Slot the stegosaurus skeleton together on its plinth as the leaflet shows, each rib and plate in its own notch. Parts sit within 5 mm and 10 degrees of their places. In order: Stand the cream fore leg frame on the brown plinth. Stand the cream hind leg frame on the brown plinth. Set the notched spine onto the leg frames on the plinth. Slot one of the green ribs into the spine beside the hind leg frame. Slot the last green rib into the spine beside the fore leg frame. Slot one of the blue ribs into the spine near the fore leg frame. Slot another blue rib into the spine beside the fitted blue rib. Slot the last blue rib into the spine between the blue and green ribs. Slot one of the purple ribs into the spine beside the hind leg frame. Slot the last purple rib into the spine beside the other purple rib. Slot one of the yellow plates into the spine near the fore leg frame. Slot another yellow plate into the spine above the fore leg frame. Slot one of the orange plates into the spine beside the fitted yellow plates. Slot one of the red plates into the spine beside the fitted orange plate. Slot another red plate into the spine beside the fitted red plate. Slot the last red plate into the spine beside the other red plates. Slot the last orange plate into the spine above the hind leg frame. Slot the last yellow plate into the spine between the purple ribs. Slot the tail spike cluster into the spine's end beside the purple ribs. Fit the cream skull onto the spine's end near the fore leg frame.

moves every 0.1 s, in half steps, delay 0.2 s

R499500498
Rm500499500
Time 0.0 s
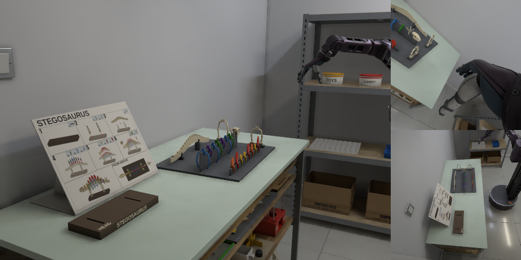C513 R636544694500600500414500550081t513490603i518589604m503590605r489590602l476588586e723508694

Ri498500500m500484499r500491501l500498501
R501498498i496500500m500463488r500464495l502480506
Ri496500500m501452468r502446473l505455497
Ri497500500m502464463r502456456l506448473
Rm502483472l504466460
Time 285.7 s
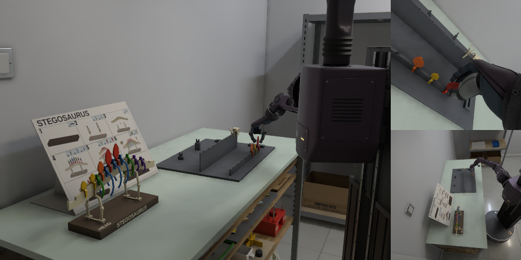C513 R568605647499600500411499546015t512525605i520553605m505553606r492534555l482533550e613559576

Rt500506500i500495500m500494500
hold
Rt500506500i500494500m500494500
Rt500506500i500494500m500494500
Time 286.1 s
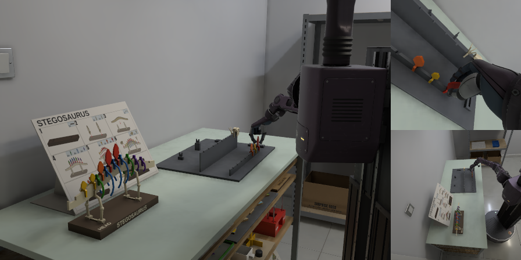C513 R568605647499600500411499546008t512529605i520549606m505549606r492534555l482533550e613559576

Rt500505500i500494500m500494500
Rt500502499i500497499m500498499
Rt501507497i499497498m500498498r500500499l500500499
Rt501512495i498496497m500497496r500500497l501500498
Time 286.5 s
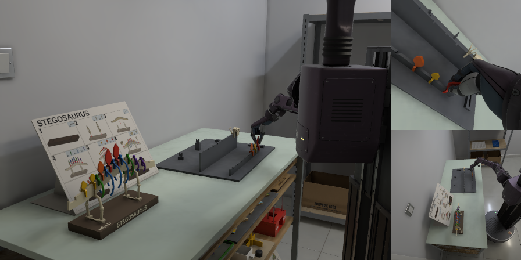C513 R568605647499600500411499546002t512531606i521545606m505545607r492534555l482533550e613559576

Ri499499498m500496497
Rt502513496i499496498m500494498l501500498
Rt502511497r500500498l501500498
Ri499493498r500500498
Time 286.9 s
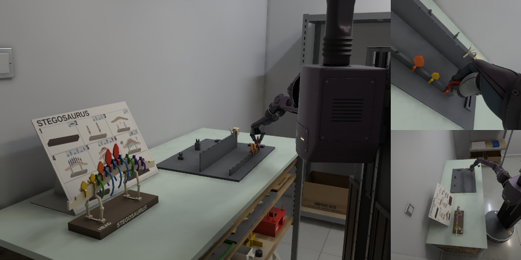C513 R568605647499600500411499546000t512533604i520545605m505546605r492534553l483533548e613559576

hold
Rm499494497r500500498l500500498
R499496498
R499492498
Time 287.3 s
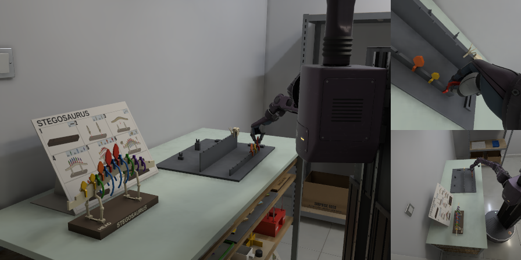C513 R568605647499600500411499546000t513532605i520545606m506545606r492534551l483533546e613559576

R497478497r500500498l500501498
R495458496
R479444487
R451442475e503486505
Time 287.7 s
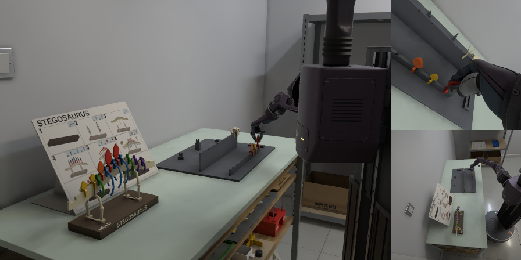C513 R568601647499600500411499546000t513532605i520545606m505545606r492534549l482533544e614557576

R422448462r500501499l500501499e496490505
R406456452e491490508
R397462446e486486512
R396468443e479488514
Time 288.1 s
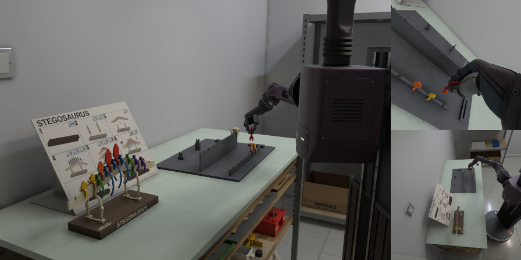C513 R556591641500600500411500546000t513532605i520545606m505545606r492535548l482534543e614554577

R397472441r499501499l500501500e474486517
R397472439e469484520
R398474436e464482521
R401474432e458480523
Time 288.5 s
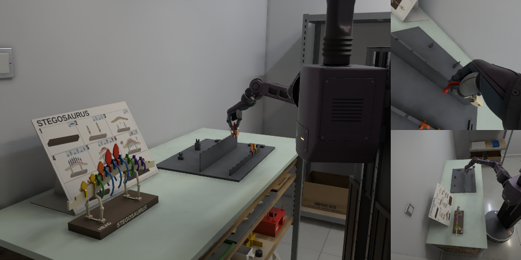C513 R536585630500600500411500546000t513532605i520545606m505545606r491535547l482535543e609551580

R402474430501500502500
R405476429
R406478425
R407478421
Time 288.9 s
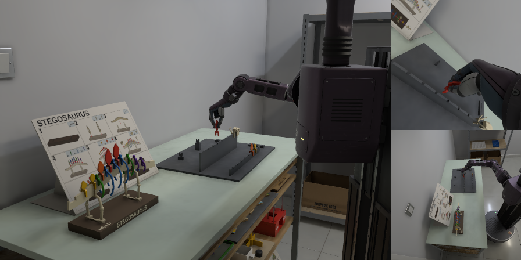C513 R517581617499600501411499546000t513532605i520545606m505545606r491536547l482535543e601547585

R409478420
R412476419
R415478416
R418478412
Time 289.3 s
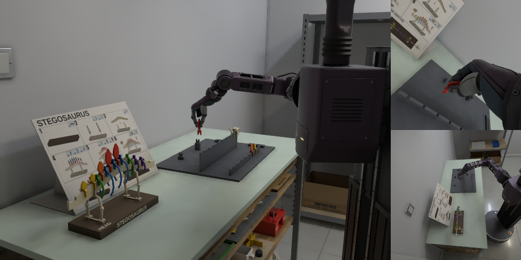C513 R499576601499600501411499546000t513532605i520545606m505545606r491536547l482535543e587538589

R423478410
R424478408501500502500
R427480404e412454488
R429480403e408448480
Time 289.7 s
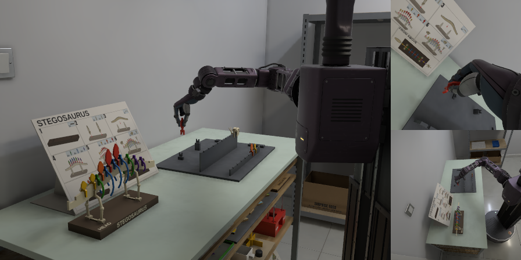C513 R485573587499600501411499546000t513532605i520545606m505545606r491536547l482535543e575532590

R432478400e409452475
R437480397e411460469
R442482396e410464460
R445482393e413464455
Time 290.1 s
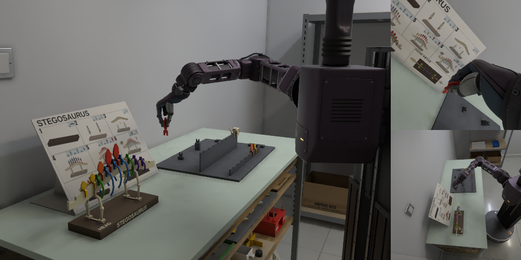C513 R471569568498600502411498546000t513532605i520545606m505545606r491536547l482535543e557522586

R447484392e414468447
R452484389501500502500e419470442
R455484388e424468435
R459484387e428460426
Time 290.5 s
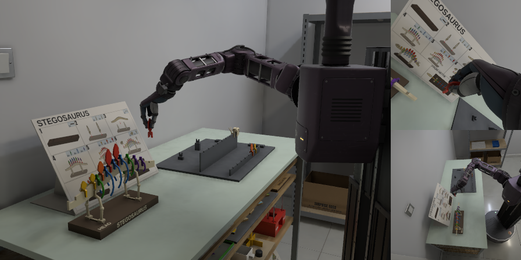C513 R459566544498600502411497546000t513532605i520545606m505545606r491536547l482535543e535514574

R462488384499498502500e433460419
R469490384e439458410
R473492389e447468413
R478498401e453484421
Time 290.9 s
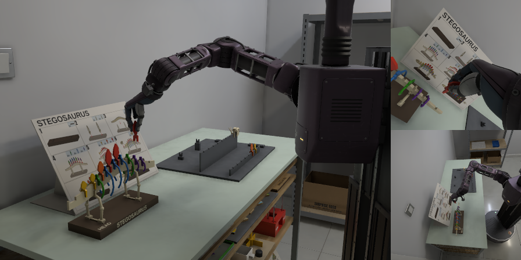C513 R452564525497600502411497546000t513532605i520545606m505545606r491536547l482535543e524508562

R485508420
R490516445
R495520467
R500520485
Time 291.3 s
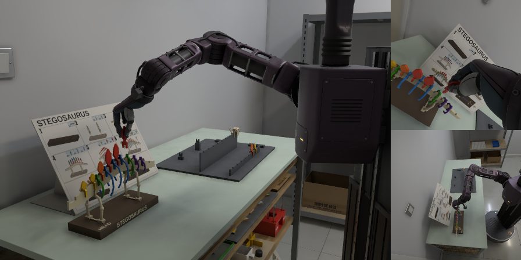C513 R447565506497600502411496546000t513532605i520545606m505545606r491536547l482535543e513505545

R502514494
R503508497
hold
hold
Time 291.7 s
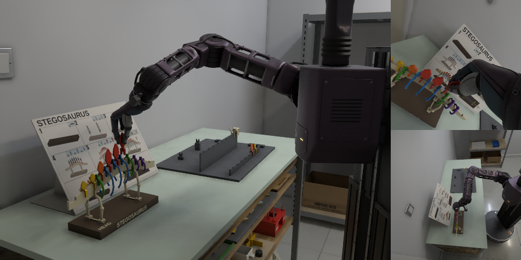C513 R447568504497600502411496546000t513532605i520545606m505545606r491536547l482535543e512506543

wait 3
R504500499
R506500500
hold
hold
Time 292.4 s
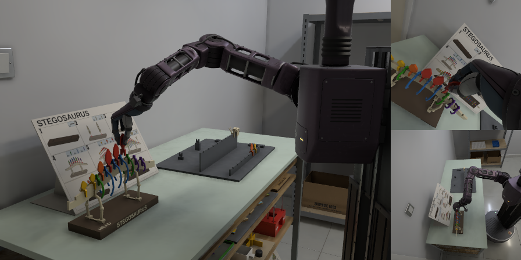C513 R447568504497600502411496545000t513532605i520545606m505545606r491536547l482535543e512507544

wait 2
R501500498502500501500
R499504498504502499500
R499506496
R501508496
